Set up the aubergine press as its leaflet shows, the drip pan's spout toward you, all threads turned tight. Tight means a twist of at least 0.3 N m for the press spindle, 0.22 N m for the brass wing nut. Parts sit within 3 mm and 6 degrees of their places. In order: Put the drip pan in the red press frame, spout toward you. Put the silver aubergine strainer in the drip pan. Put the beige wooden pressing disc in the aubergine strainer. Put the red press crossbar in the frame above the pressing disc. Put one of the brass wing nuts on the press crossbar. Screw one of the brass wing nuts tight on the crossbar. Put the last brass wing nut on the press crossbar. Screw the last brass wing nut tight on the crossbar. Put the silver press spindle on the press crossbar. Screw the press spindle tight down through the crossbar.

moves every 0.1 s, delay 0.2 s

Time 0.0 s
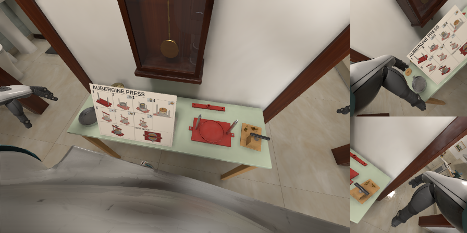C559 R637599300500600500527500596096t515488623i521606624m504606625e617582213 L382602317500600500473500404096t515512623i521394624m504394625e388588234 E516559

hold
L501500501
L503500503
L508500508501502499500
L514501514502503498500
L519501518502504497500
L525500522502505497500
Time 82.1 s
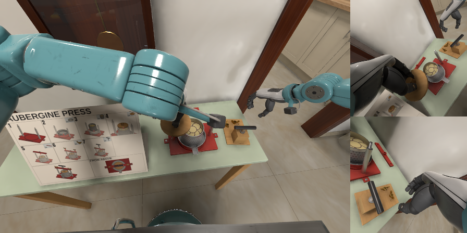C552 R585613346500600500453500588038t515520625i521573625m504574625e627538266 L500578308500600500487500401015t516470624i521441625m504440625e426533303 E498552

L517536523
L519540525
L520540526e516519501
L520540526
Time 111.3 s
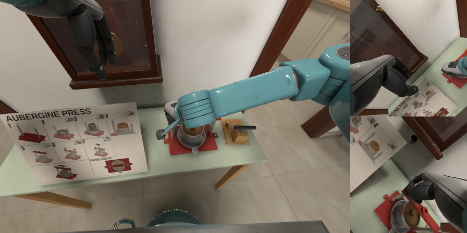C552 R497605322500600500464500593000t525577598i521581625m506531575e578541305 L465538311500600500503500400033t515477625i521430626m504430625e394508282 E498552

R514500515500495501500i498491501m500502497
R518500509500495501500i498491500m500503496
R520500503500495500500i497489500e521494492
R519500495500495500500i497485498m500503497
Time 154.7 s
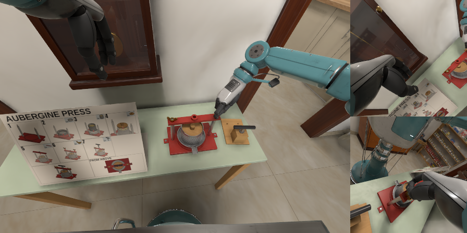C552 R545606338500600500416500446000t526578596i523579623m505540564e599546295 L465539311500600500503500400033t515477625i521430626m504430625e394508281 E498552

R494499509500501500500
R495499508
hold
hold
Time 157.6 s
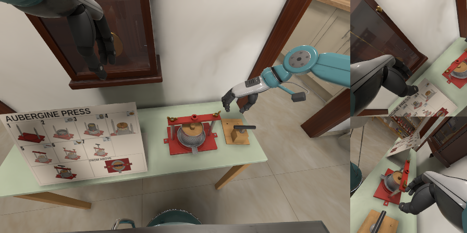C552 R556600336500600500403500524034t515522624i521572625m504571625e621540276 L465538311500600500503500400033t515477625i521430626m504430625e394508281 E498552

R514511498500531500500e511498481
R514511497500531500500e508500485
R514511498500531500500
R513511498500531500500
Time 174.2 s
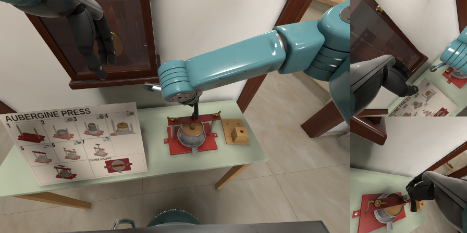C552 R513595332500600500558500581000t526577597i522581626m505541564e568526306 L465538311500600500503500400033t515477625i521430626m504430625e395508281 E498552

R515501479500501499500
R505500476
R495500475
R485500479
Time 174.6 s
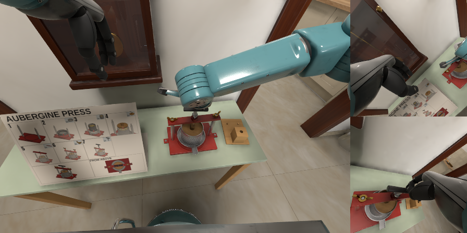C552 R521597328500600500558500581000t526577597i522582626m505541564e575526305 L465539311500600500503500400033t515477625i521430626m504430625e394508281 E498552

R478500486500501500500
R474501496
R474501505e475501503
R478500514e482500502
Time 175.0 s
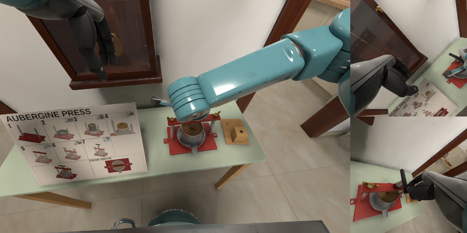C552 R518597320500600500559499581000t526577596i521583626m505541564e570527306 L465539311500600500503500400033t515477625i521430626m504430625e394508281 E498552

R485500522e489501501
R495500526500500501500e498501500
R505501526e506498499
R515501521500501500500e513499499
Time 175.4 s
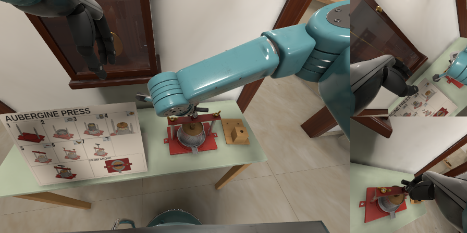C552 R508596324500600500560500580000t526577597i521582626m505541564e562527307 L465538311500600500503500400033t515477625i521430626m504430625e395508281 E498552

R521501515e520498498
R525501506
R526501496
R522501486
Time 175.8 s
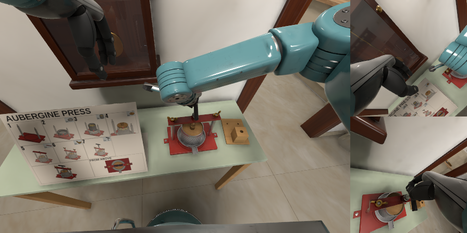C552 R511597332500600500560500580000t526577597i522581626m505541564e566527307 L465539311500600500503500400033t515477625i521430626m504430625e395508281 E498552

R515501479500501500500
R505500475
R495500475
R485501479
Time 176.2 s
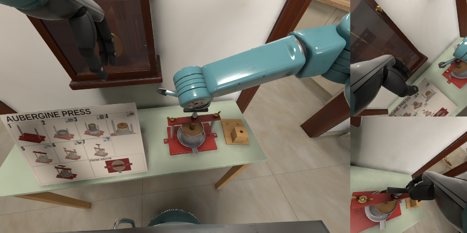C552 R521598328500600500560500580000t526577597i522582626m505541564e575527305 L465539311500600500503500400033t515477625i521430626m504430625e394508281 E498552

R478501486
R474500496500501500500e474501504
R474500505e475500503
R478500515e479499501
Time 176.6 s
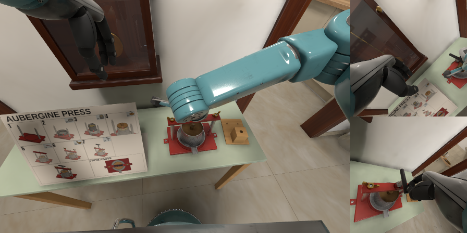C552 R516598319500600500561500579000t526577596i521583626m505541564e569529306 L465539311500600500503500400033t515477625i521430626m504430625e394508281 E498552

R484500522500500500500
R494500526
R504501526
R515501522
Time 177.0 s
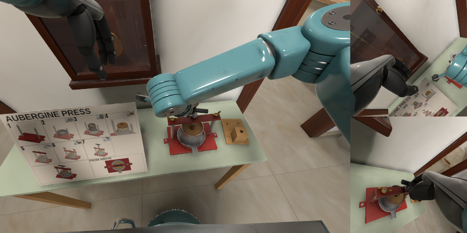C552 R508598324500600500562500578000t526577597i521582626m505541564e561528307 L465539311500600501503501400033t515477625i521430626m504430625e395508282 E498552

R522501515
R526500505500501500500
R526500496
R522501487
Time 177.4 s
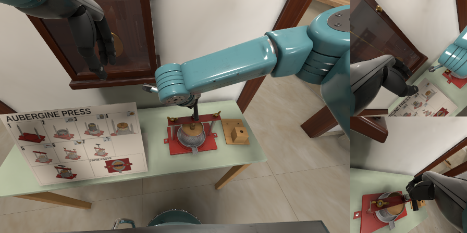C552 R512598332500600500562500579000t526577597i522581626m505541564e566529307 L465539311500600500503500400033t515477625i521430626m504430625e395508281 E498552

R515501480500501500500e513495497
R505500476e503496499
R495500475
R486501479
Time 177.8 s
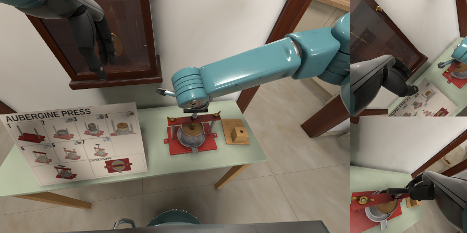C552 R521598328500600500563500578000t526577597i522582626m505541564e574528305 L465539311500600500503500400033t515477625i521430626m504430625e394508281 E498552

R479500485500501500500
R475500494
R474500504
R477500515
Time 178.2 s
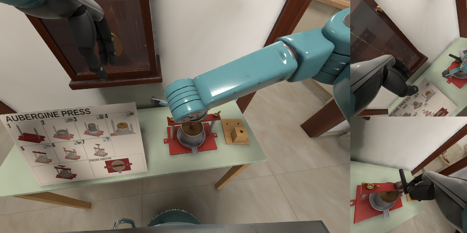C552 R517598320500600500563500578000t526577596i521583626m505541564e568528306 L465539311500600500503500400033t515477625i521430626m504430625e394508281 E498552

R484501522
R494501525
R503501525500501500500e503498500
R505500517
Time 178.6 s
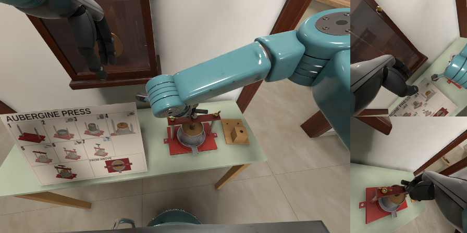C552 R507599324500600500564500577000t526577597i521582626m505541564e560530307 L465539311500600500503500400033t515477625i521430626m504430625e394508282 E498552

R503500507
hold
Ri499491500
R502500501i499490500
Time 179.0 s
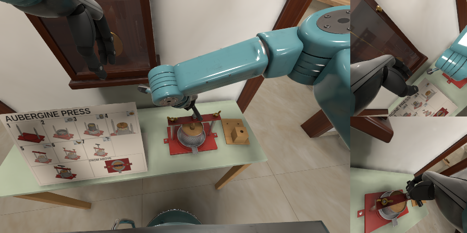C552 R508598331500600500564500576000t526577597i521581626m505541564e561529307 L465538311500600500503500400033t515477625i521430626m504430625e395508281 E498552

R510500506
R518501510
R521501508
R519501502
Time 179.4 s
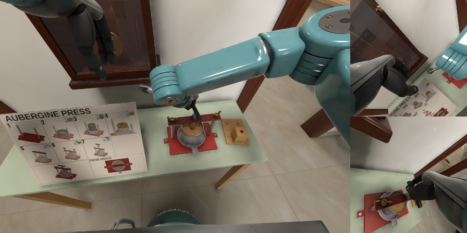C552 R510598331500600500564500577000t526576597i521581626m505541564e563529307 L465538311500600500503500400033t515477625i521430626m504430625e395508281 E498552

R516500497
R515500494
R512500495
hold
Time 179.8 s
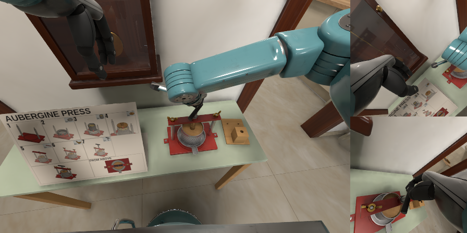C552 R516598333500600500564500577000t526576597i523580626m505541564e570529306 L465538311500600500503500400033t515477625i521430626m504430625e395508281 E498552

hold
hold
R504500500
R499500502
R495500502
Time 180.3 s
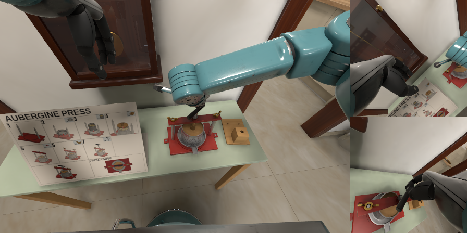C552 R518598332499600500563500578000t527576597i524580626m505541564e572529306 L465538311500600500503500400033t515477625i521430626m504430625e395508281 E498552

R493499501
R494494501e493494500
R497489500
R499484500
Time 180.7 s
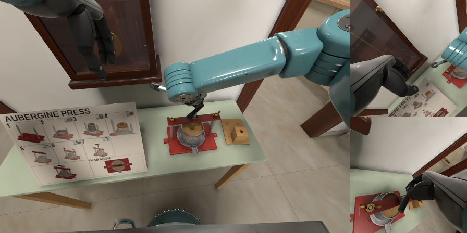C552 R515598333500600500564500577000t526576597i521581626m505541564e568529306 L465538311500600500503500400033t515477625i521430626m504430625e394508281 E498552

R500484500
R500489500
hold
hold
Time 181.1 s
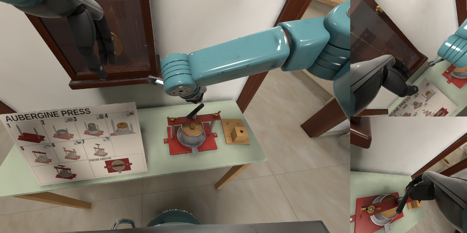C552 R515593333500600500564500576000t526576597i521581626m505541564e568525306 L465538311500600500503500400033t515477625i521430626m504430625e394508281 E498552

R500500500
R500498500t498491508i500492499m500497516
R500486500500499500500t491448527i500493500m499517553
R502473499500497500500t492452525m499530555
R505463498500491500500t492459515i500499500
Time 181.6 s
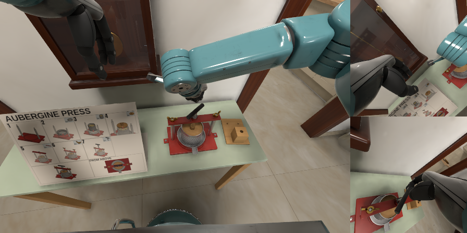C552 R515591333500600500564500576000t526575598i521580626m505539568e568525306 L465538311500600500503500400033t515477625i521430626m504430625e394508281 E498552

R508459497500486500500t496480503m499521512e522475489
R510458497500483500500m500510505e526474486
R510459496500482500500
R510460497500481500500
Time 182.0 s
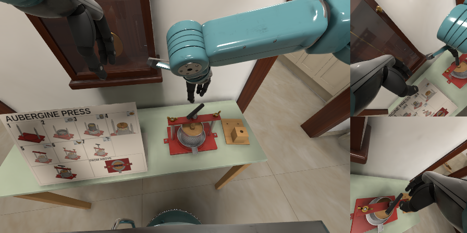C552 R517577333500600500555500584033t516524624i521574626m504569623e574517303 L465539311500600500503500400033t515477625i521430626m504430625e394508281 E498552

R510459497500481500500m500501500
R510460496499482500500
R510461496499482500500
R510463497500483500500e522490483
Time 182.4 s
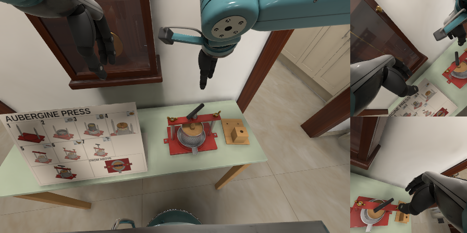C552 R521560331500600501530499595040t516520624i521574626m504574626e586509296 L465538311500600500503500400033t515477625i521430626m504430625e394508281 E498552

R509465498500484500500
R507472498500487500500
R505481498500491500500
R503491499
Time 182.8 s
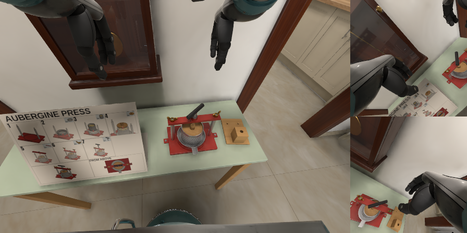C552 R525544330500600500505500600040t516519624i521574626m504574625e595505289 L465538311500600500503500400033t515477625i521430626m504430625e394508281 E498552

R501497500500499500500
hold
hold
hold
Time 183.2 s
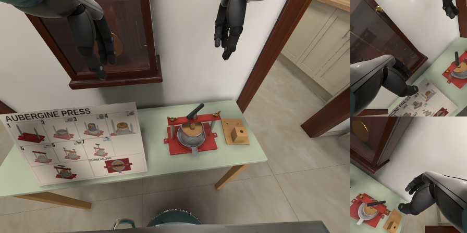C552 R526539329500600500496500600040t516519624i521574626m504574625e598505287 L465538311500600500503500400033t515477625i521430626m504430625e394508281 E498552

hold
hold
hold
hold
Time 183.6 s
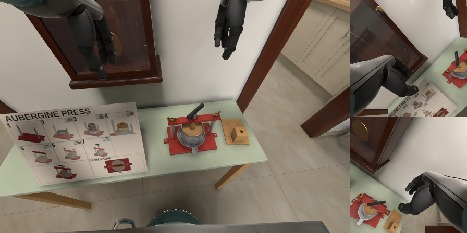C552 R526539329500600500496500600040t516519624i521574626m504574625e598505287 L465538311500600500503500400033t515477625i521430626m504430625e394508281 E498552

hold
hold
hold
hold
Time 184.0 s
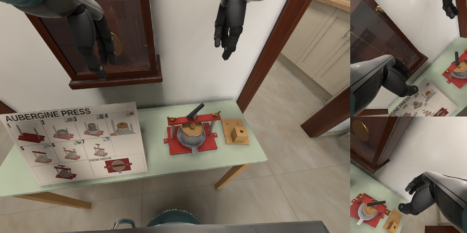C552 R526539329500600500497500600040t516519624i521574626m504574625e598505287 L465538311500600500503500400033t515477625i521430626m504430625e394508281 E498552

done
